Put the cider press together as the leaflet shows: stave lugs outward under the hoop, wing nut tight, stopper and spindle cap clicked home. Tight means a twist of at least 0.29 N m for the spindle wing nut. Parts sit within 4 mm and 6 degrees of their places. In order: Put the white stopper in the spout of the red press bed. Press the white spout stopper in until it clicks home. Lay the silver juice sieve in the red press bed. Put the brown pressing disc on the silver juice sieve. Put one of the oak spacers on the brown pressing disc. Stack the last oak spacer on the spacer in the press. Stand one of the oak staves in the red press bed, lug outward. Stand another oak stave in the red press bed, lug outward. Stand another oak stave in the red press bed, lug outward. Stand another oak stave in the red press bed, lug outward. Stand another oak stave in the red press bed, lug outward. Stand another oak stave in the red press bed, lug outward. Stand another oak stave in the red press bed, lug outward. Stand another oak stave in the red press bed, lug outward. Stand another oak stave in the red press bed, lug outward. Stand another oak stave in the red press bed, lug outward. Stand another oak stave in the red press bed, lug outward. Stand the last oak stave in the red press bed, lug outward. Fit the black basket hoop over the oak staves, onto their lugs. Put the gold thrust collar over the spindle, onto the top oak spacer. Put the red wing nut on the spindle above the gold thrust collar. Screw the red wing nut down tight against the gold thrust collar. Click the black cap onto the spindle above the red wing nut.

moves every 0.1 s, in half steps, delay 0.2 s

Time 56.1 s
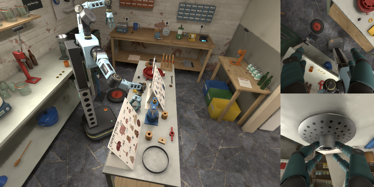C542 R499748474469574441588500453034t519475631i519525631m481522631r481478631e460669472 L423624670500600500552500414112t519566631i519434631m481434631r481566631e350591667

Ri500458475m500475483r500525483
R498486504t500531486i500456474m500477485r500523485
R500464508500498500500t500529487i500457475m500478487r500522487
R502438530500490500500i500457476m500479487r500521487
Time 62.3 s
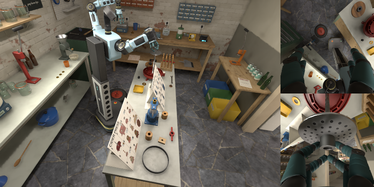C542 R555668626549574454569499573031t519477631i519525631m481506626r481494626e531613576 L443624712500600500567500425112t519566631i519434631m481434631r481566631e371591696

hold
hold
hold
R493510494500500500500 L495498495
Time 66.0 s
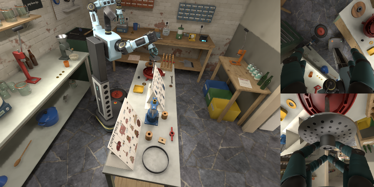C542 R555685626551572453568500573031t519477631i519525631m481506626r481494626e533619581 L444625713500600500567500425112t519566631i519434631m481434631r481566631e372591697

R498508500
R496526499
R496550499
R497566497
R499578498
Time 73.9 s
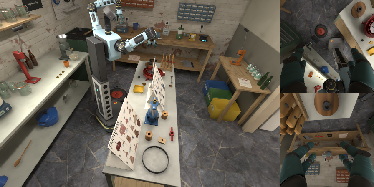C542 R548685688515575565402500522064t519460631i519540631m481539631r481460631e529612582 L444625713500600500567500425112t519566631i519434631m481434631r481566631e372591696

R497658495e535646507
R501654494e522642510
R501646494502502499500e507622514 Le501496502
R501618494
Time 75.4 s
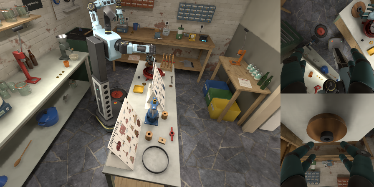C542 R548735688516574565403500523064t519460631i519540631m481540631r481460631e537653587 L444625713500600500567500425112t519566631i519434631m481434631r481566631e372591697

hold
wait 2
R502512511
R503526521
R506540532
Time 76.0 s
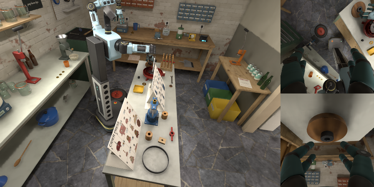C542 R549735688516574565403500523064t519460631i519540631m481540631r481460631e537653588 L444625713500600500567500425112t519566631i519434631m481434631r481566631e372591697

R507544537498500500500
R510542535e476532556
R509536531e476536546
R503522519
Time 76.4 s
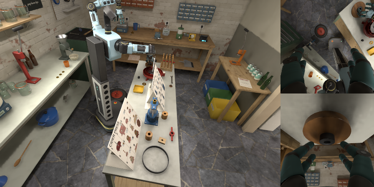C542 R550741693515574565403500523064t519460631i519540631m481540631r481460631e534656594 L444625713500600500567500425112t519566631i519434631m481434631r481566631e372591697

R500508508
hold
hold
hold
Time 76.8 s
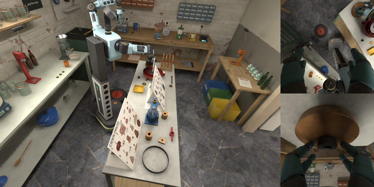C542 R551746697515575565403500523064t519460631i519540631m481540631r481460631e531660600 L444625714500600500567500425112t519566631i519434631m481434631r481566631e372591696

Rt500506500i500495500m500494501r500506500
Rt500512500i500489500m500488501r500512500
Rt500512500i500489500m500488500r500512500
Rt500511500i500488500m500489500r500512500
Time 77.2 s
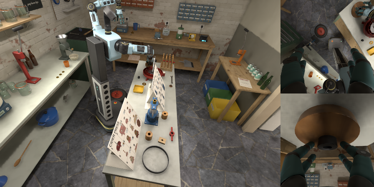C542 R551746698516575565403500523055t519465631i519536632m481535631r481465631e531661600 L444625713500600500567500425112t519566631i519434631m481434631r481566631e372591696

Rt500504499i500494499m500494499r500506499
Rt500515495i500476493m500478493r500522493
Rt500527489i500460481m500464482r500536482
Rt500532486i500454475m500462477r500538478
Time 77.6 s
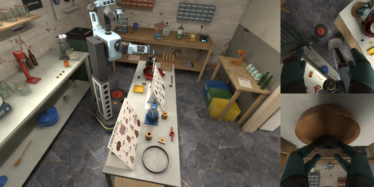C542 R551746697516575565403500523044t519471631i519531632m481525631r481475631e531661600 L444625713500600500567500425112t519566631i519434631m481434631r481566631e372591696

R497494497t500529488i500456477m500478486r500521487
R497472495t500529489i500457479m500484491r500516492
R499442496500496500500t500524492i500464485m500490496r500509496
R501402494500486500500t500507499i500486495m500491498r500509498
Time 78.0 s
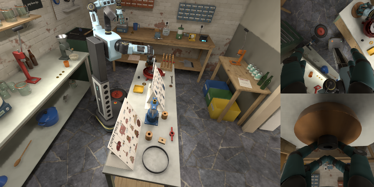C542 R551746698516575565403500523029t519478629i519523630m481505623r481495623e531661600 L444625714500600500567500425112t519566631i519434631m481434631r481566631e372591696

R501370496500474500500t500484507i500521509m500518507r500482507
R499350498500466500500
R496388499500472500500
R497440497
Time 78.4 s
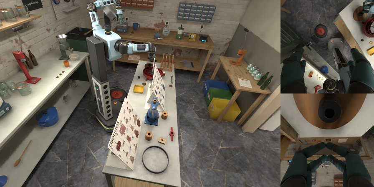C542 R552728697510575566401501514009t519485629i519510627m481511628r481489628e535652596 L443625713500600500567500425112t519566631i519434631m481434631r481566631e372591696

hold
hold
hold
R496474501t500492500i500508500m500509500r500491500
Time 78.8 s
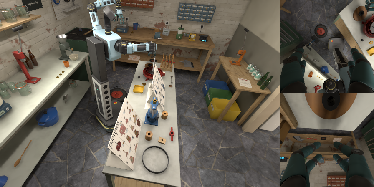C542 R551718697504575566400501505031t519476631i519523631m481523631r481477631e536647591 L444625713500600500567500425112t519566631i519434631m481434631r481566631e372591696

R490446506500498500500t500484500i500517500m500517500r500483500
R477408509500490500500t500485500
R459390508498476500500
R433400496496452499500
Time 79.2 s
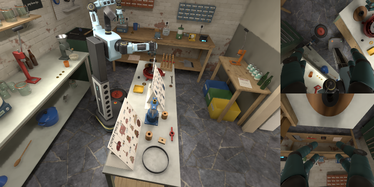C542 R551712698503575566400501504051t519466631i519533631m481533631r481467631e537645590 L444625713500600500567500425112t519566631i519434631m481434631r481566631e372591696

R408424481494426499500
R393452459494400499500
R385470439494382499500
R393480416494374499500
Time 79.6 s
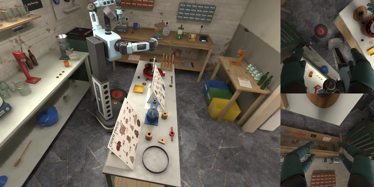C542 R536695696479577560406502465064t519460631i519540631m481540631r481460631e537642587 L443625713500600500567500425112t519566631i519434631m481434631r481566631e372591696

R407482401495370497500
R431482386495368497500
R456482378495368495500
R483482374495368495500e492488525
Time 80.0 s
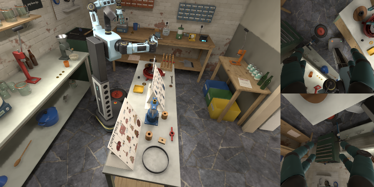C542 R518692679447580527457502410064t519460631i519540631m481540631r481460631e537645588 L444625713500600500567500425112t519566631i519434631m481434631r481566631e372591696

R508482376498370493500e494482525
R532482384499370494500e493478521
R552482395500370492500e490454522
R573482411502368492500e484428523
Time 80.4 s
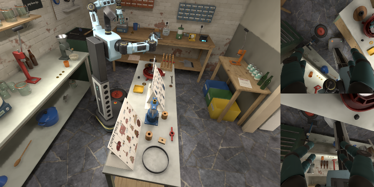C542 R518689657447583483534502406064t519460631i519540631m481540631r481460631e537643590 L444625713500600500567500425112t519566631i519434631m481434631r481566631e372591696

R587480429502370492500e477410525
R598480452503370495500e471410528
R606480472503372495500e473432524
R605480493505374495500e482458514
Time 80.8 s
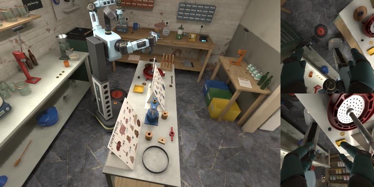C542 R531686644473586456586502449064t519460631i519540631m481540631r481460631e535633592 L444625713500600500567500425112t519566631i519434631m481434631r481566631e372591696

R599480506507380498500e491476502
R581484514504402499500e494484499
R559488512502428499500
R533494508502458499500
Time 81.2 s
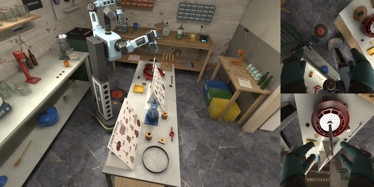C542 R550683643509588453598501521064t519460631i519540631m481540631r481460631e531624594 L443625714500600500567500425112t519566631i519434631m481434631r481566631e372591696

hold
hold
R500498498500498498500
hold
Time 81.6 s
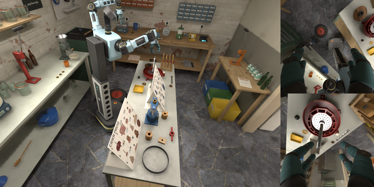C542 R556682645520588458590501544064t519460631i519540631m481540631r481460631e531622593 L444625713500600500567500425112t519566631i519434631m481434631r481566631e372591696

B500500501
B501501510
B503502525
R496500499 B505504542
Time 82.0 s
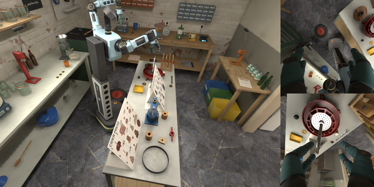C542 R556682645521588458589500545064t519460631i519540631m481540631r481460631e531622593 L443625713500600500567500426112t519566631i519434631m481434631r481566631e372591696

B506505556
B507506564
B508506566
B508505563
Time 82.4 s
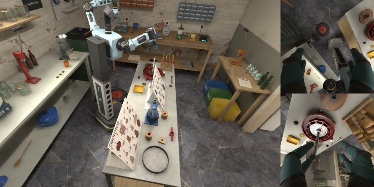C542 R550682666527588461582500557064t519460631i519540631m481540631r481460631e532622608 L429625718500600500576500435112t519566631i519434631m481434631r481566631e362591693

B506504555
B504503541
B503502524
hold
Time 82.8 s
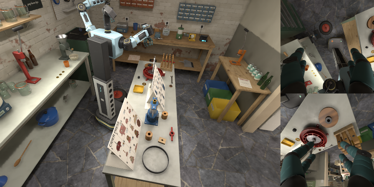C542 R537682692533588466571500570064t519460631i519540631m481540631r481460631e530622633 L409625723500600500586500450112t519566631i519434631m481434631r481566631e347591685

hold
hold
hold
hold
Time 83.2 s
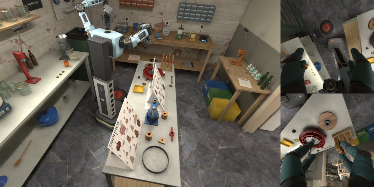C542 R535682696534588467569500572064t519460631i519540631m481540631r481460631e529622639 L406625722500600500588500452112t519566631i519434631m481434631r481566631e344591683

hold
R502522494497500498500
R505552492496500495500
R513594487492500490500
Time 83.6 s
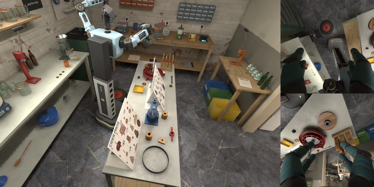C542 R535682696534588467569500572064t519460631i519540631m481540631r481460631e529622639 L406625723500600500588500452112t519566631i519434631m481434631r481566631e344591683

R517624485489500488500
R519646482487498487500
R520654480488498485500
R519654479488498485500
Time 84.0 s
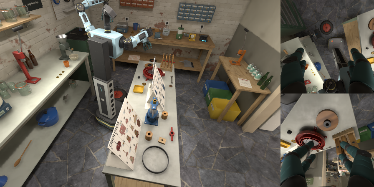C542 R538699694539584462569500572064t519460631i519540631m481540631r481460631e529628642 L406625722500600500588500452112t519566631i519434631m481434631r481566631e344591683

R518646480488498485500
R514618483492498487500e475588524
R510586488494498491500
R507548490
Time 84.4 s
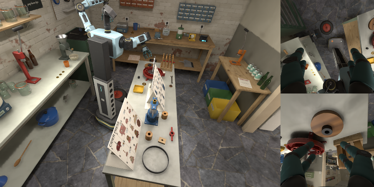C542 R541729690547576455569501572064t519460631i519540631m481540631r481460631e524648649 L406625723500600500588500452112t519566631i519434631m481434631r481566631e344591683

R503522495
hold
hold
hold
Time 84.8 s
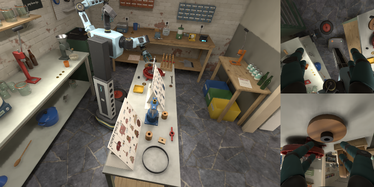C542 R542735689549574454569500573064t519460631i519540631m481540631r481460631e523653650 L406625723500600500588500452112t519566631i519434631m481434631r481566631e344591683

R501498496501500498500
R502498494
hold
hold
hold
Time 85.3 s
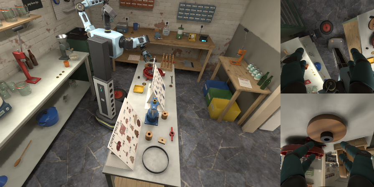C542 R543735689549574454569499573064t519460631i519540631m481540631r481460631e523653650 L406625723500600500588500452112t519566631i519434631m481434631r481566631e344591683

R499498497
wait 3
R509512489
R519526479
R527538470e515532484
R529544467e516534479
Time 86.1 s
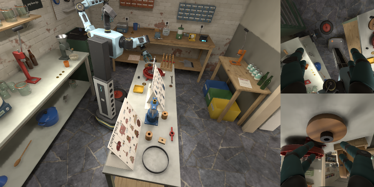C542 R544737688549574454569499573064t519460631i519540631m481540631r481460631e524653649 L406625723500600500588500452112t519566631i519434631m481434631r481566631e344591683

R530544469501500503500
R528538473
R517524482
R507510490
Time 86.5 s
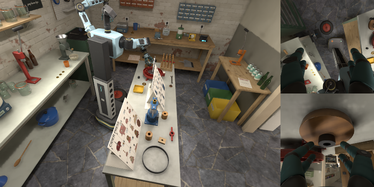C542 R549744683548574454569500573064t519460631i519540631m481540631r481460631e526658646 L406625723500600500588500452112t519566631i519434631m481434631r481566631e344591683

hold
hold
hold
hold
hold
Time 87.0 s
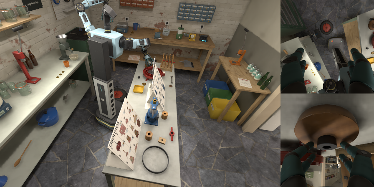C542 R550746682548575454569500573064t519460631i519540631m481540631r481460631e527659645 L406625723500600500588500452112t519566631i519434631m481434631r481566631e344591683

Rt500512500i500488500m500488500r500512500
hold
Rt500512500i500488500m500488500r500512500
Rt500503499i500495499m500495499r500505499
Rt500513497i500481495m500481495r500519495
Rt500524491i500465485m500466485r500534485
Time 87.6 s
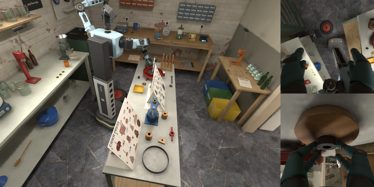C542 R550746682548575454569500573042t519471631i519529631m481529631r481472631e527659645 L406625723500600500588500452112t519566631i519434631m481434631r481566631e344591683

Rt500532486i500455476m500459477r500541477
Rt500530487i500457477m500473484r500527484
R499490497t500530488i500458479m500483491r500517491
R499474497t500526491i500462483m500487495r500512495
